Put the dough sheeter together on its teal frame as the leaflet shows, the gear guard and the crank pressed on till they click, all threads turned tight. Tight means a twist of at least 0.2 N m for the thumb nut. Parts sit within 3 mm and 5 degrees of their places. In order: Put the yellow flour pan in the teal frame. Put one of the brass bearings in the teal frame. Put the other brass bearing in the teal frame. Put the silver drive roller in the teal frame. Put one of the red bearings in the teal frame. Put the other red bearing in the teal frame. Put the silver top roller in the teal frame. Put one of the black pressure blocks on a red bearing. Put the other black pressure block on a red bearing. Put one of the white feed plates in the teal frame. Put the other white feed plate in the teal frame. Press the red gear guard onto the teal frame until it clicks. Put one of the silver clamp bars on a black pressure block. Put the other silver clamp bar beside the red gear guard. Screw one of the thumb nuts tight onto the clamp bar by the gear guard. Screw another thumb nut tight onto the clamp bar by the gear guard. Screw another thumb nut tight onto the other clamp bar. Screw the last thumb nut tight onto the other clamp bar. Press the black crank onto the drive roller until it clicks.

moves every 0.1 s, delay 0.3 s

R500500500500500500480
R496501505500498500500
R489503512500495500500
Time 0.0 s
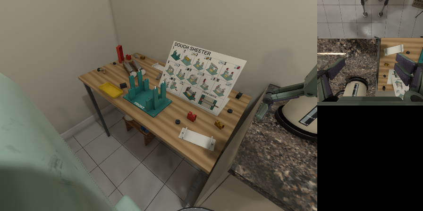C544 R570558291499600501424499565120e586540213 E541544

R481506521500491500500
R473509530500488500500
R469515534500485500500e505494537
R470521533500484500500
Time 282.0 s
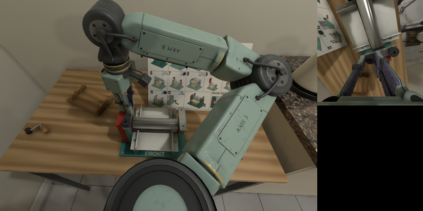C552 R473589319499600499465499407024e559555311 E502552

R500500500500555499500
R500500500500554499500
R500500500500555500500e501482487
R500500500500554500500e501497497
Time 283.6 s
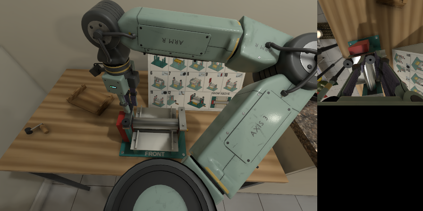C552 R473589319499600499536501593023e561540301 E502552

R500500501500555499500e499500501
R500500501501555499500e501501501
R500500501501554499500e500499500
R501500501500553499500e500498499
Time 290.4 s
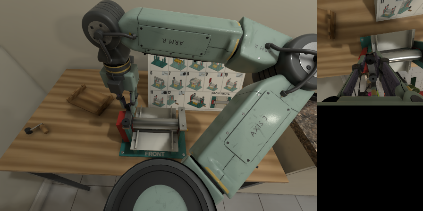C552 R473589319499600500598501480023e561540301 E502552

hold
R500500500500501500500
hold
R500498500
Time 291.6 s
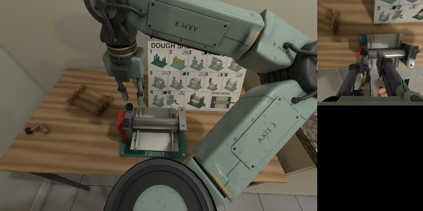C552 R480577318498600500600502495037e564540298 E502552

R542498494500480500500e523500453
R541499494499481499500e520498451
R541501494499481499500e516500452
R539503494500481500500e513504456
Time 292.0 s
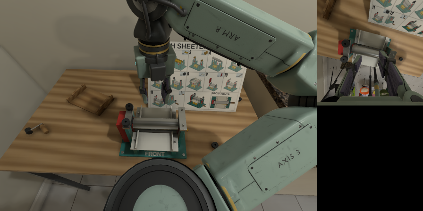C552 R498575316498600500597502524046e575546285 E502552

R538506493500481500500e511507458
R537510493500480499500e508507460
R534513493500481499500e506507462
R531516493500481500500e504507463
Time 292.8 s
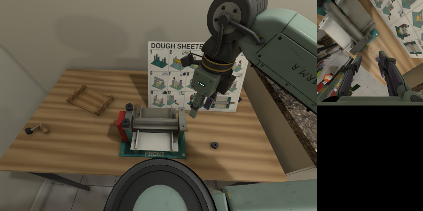C552 R531582310498600500568501574046e585550246 E502552

R522531492500481500500e495502469
R522533492500481500500e495504471
R522536491500481500500e497514476
R520535492501481500500
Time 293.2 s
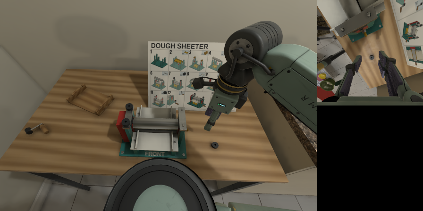C552 R542595306499600499544501590046e585553231 E502552

R518534493501483500500
R515531494500486500500
R510522496500491499500
R505514498500495499500
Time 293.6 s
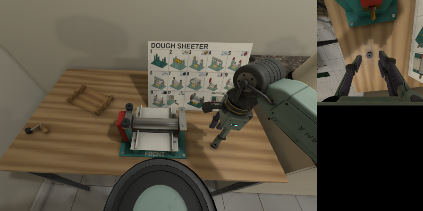C552 R551610303499600500516500599046e584560220 E502552

R502508499
R500505500
hold
R500500500
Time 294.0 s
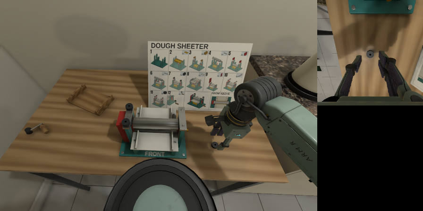C552 R555619301499600499504501600046e584568216 E502552

hold
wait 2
R500506500
R501513500
R501515500
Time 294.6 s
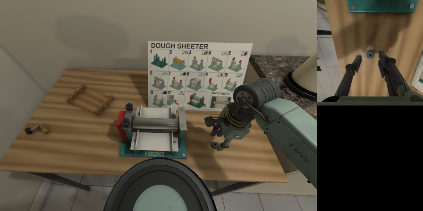C552 R555620301499600499504501600046e584569216 E502552

R501515500
R500512500
R500508500501500500470
R500504500
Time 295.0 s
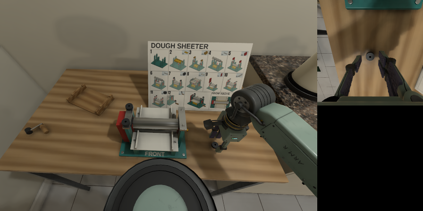C552 R555625301499600499504501600046e584571216 E502552

R500503500
hold
hold
hold
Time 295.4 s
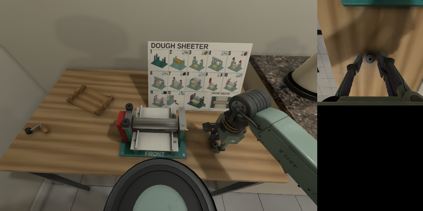C552 R555629301499600500504500600038e583573215 E502552

hold
hold
hold
R499490500500499500500
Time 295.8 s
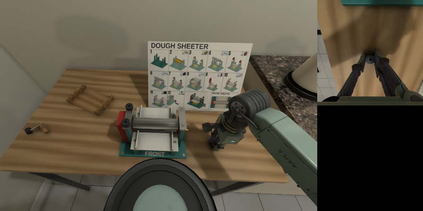C552 R555629301499600500504500600023e583573215 E502552

R498478502500497500500
R493467505500491500500
R489460508499486501500
R486457509499483500500e502469518
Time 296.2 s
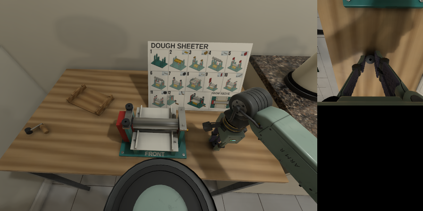C552 R555626301500600500503500600023e583572215 E502552

R485460509500482500500e498463516
R482461510500482501500e499470518
R480464510500482501500
R478465510500482501500
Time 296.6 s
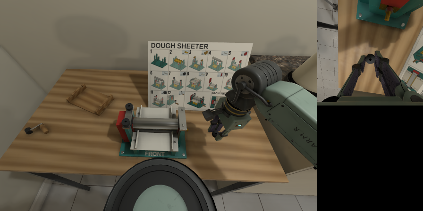C552 R550608305500600500482500598023e584562221 E502552

R477466510500482500500
R476469510500483500500
R474471511499482500500
R473474511499482501500
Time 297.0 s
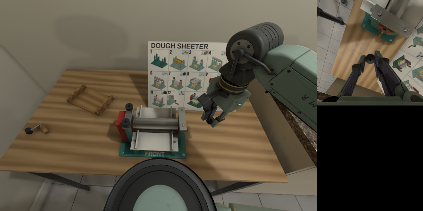C552 R541592309499600500456499590023e584552231 E502552

R472479511500482501500e496487530
R472488510501482500500e495490529
R474498509500483500500e497496528
R480509507500486501500e500504522
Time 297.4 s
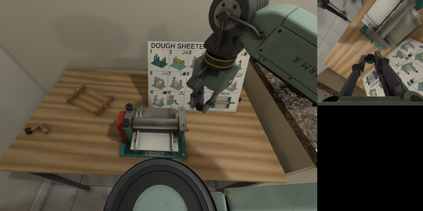C552 R529580313499600500433500574023e584545244 E502552

R487517505500490501500e502508515
R493517503500494500500
R498512501
R500508500
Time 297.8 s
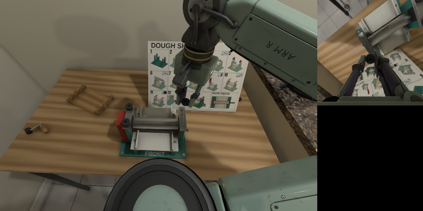C552 R519580317499600500418500557023e582543256 E502552

R500504500
hold
hold
hold
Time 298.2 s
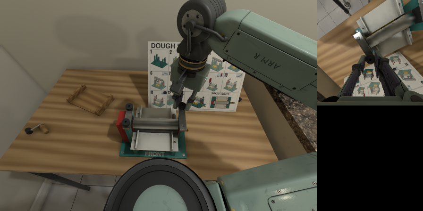C552 R518586317500600499416500554023e583546259 E502552

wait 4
R500503500500499501500
R501505499499499502500
R501506499
R500505500500504500500
R500504500500523500500
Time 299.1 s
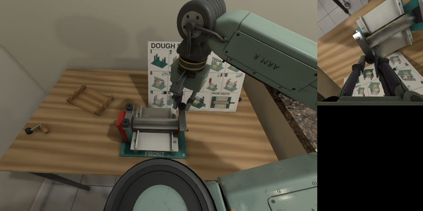C552 R518586317499600499415499553023e583546259 E502552

R500502500499544500500e492473482
R499501500499553500500e492476484
R499501500500554500500e496490491
R499501500500555500500e499499498
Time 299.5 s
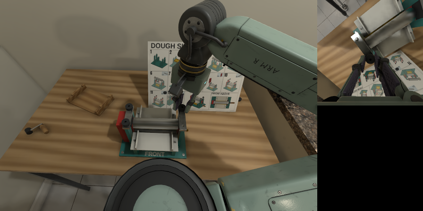C552 R518588317498600499424499565023e583546257 E502552

R499501500499555500500e501501500
R499501500499554500500e501502501
R499501500500555500500e500502501
R499501501499555500500e501503503
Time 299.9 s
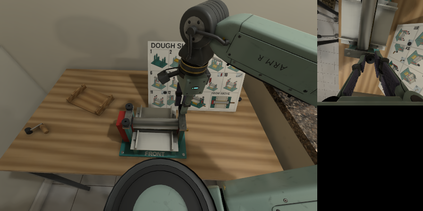C552 R518588317497600500497500600023e581539252 E502552

R499501501499554500500e500500502
R499501501500554500500e499498500
R500501501500555500500e499499501
R500501501500554500500e499499502
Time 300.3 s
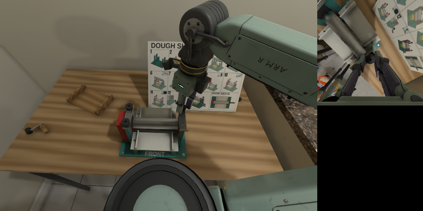C552 R518588317498600501572501569023e581540252 E502552

R500501501500553499500e501502504
R500501501500553499500e500500504
R500501501500555500500e498497501
R500501501499555500500e499498502
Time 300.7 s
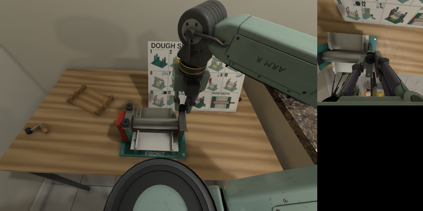C552 R518588317499600502600501493023e581539252 E502552

R500501501499555500500e501503505
R501501500500555500500e500503504
R501501500500555499500e499499502
R501501500499554499500e500500503
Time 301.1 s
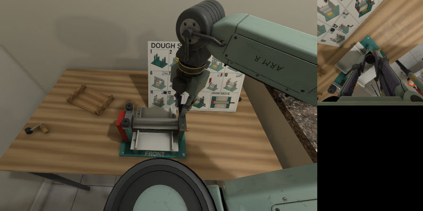C552 R518588318500600501563501422023e581538253 E502552

R501501500499551500500e500502504
R500501500499531500500e501502503
R500501500499511500500
hold
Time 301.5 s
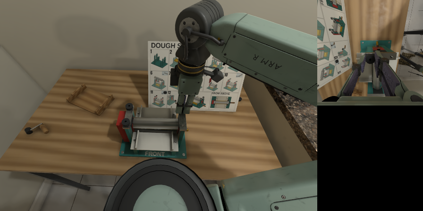C552 R518588318500600500484500401023e581539254 E502552

R500501500500500500500
hold
R500501500500500500510
R500501500500500500507
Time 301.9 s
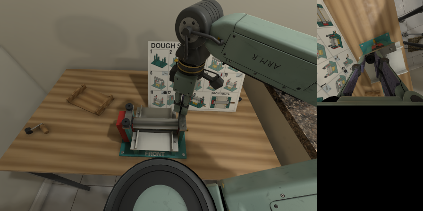C552 R518588318500600500457500410023e581539255 E502552

R500500500500501500500
R500500500500501501500
R500501500500496502500
R500501500500477501500
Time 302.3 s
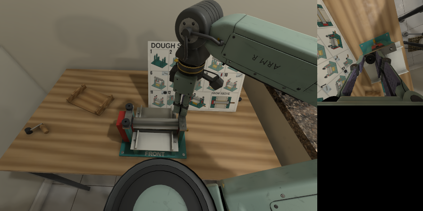C552 R518588318500600500457500410030e581539254 E502552

R500500500501456500500
R500500500500447500500e506519511
R500500500500446500500e502508505
R500500500500445500500e501504503
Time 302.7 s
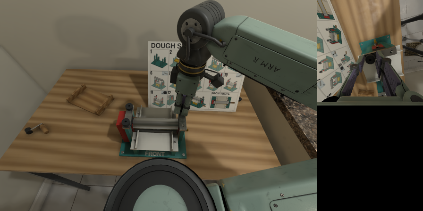C552 R518588318499600500479500402030e582542255 E502552

R500500500500446500500e501503502
R500500500500446500500e500499500
R500500500500446500500e500498499
R500500499500446500500e500501500
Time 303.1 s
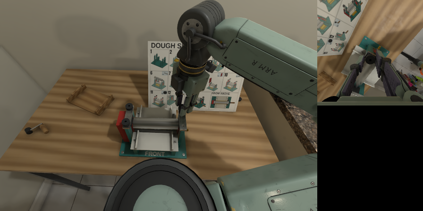C552 R518588318499600500558501419030e584548259 E502552

R500500499500445501500e500503501
R500500500500446501500e500500499
R500500500500445500500e500498499
R500500500500445500500e500501501
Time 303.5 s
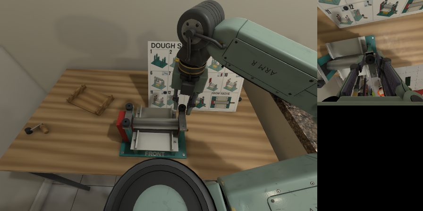C552 R518588317499600500599501488030e584548259 E502552

R500500500500445500500e501502501
R500500500500446500500e500499500
R499500500500445501500e500498499
R500500500500446501500e500501500
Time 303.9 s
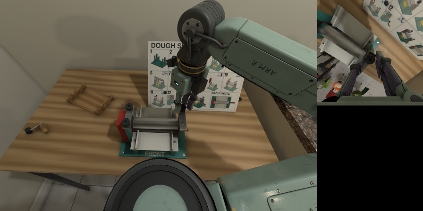C552 R518588317499600500576501565030e584548259 E502552

R501500500500444500500e500499498
R500500500501445500500e499498498
R500500500500446500500e500497498
R500500500500446500500e500498499
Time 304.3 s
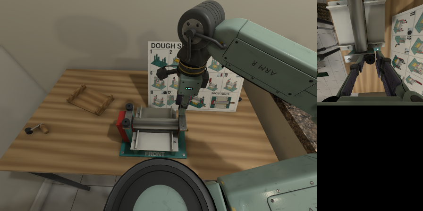C552 R518588317499600500502500600030e584549259 E502552

R500500500500445500500e501501500
R500500500500446500500e501502501
R500500500500445500500e500499499
R500500500500447500500e500499499
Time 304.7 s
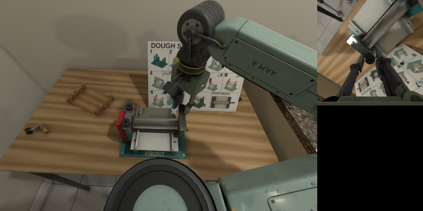C552 R518588317499600500428499569030e584548258 E502552

R500500500500449500489e501504502
R500500501500468500500
R500500501500490500500
R500500500500519500500e497486491
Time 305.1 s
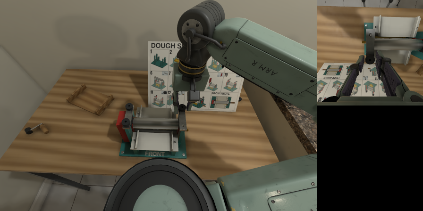C552 R518588317499600500400499494030e584548258 E502552

R499500500500541500500
R500500500500550500500
R500500500500551500495e494483489
R499500500500552500500e498494496
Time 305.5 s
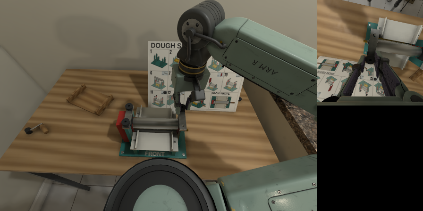C552 R518588317499600500400499496024e584547258 E502552

R499500500500550500500e499498499
R499500500500550500500e499498499
R499500500500551500500e501502501
R500500500500551500500e501503502
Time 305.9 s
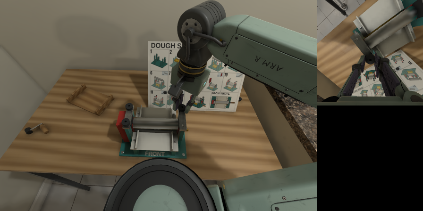C552 R518588317499600500426499568023e581540253 E502552

R500500501500551500500e500500501
R500500501500552500500e499499500
R500500501500550500500e500501502
R500500501500552500500e500502503
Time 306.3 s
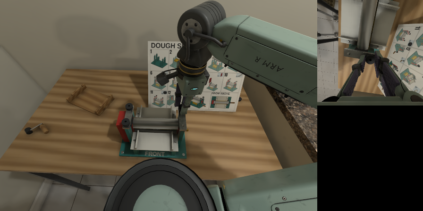C552 R518588317499600500495500600023e581540253 E502552

R500500501499551500500e500500501
R500500501499550500500e500499500
R500500500500551500500e501502500
R500500500500552500500e501503502
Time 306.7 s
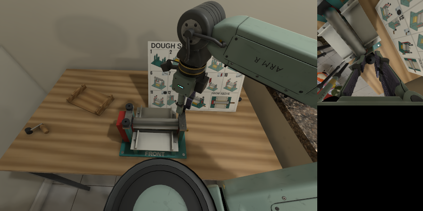C552 R518588317499600500567501574023e581540253 E502552

R500500500500551499500e498496499
R500500500500551499500e498495498
R500500500500551500500e499499500
R500500500499551500500e499498500
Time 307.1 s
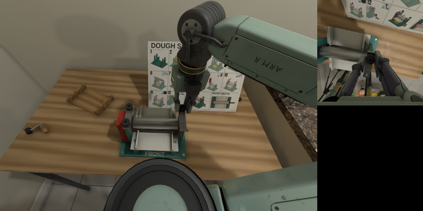C552 R518589317499600500600501505023e581540253 E502552

R500500500499552500500e499498500
R500500500499552500500e501501501
R500500500500551499500e501502502
R500500500499552499500e500499501
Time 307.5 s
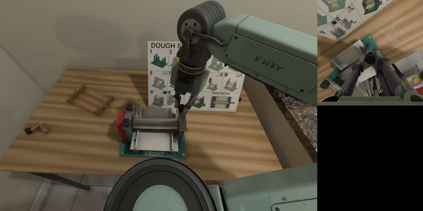C552 R518588318499600500575501434023e581539253 E502552

R500500500499552500500e499498500
R500500499500552500500e501501500
R500500499500548500500e501502500
R500500500500529500500
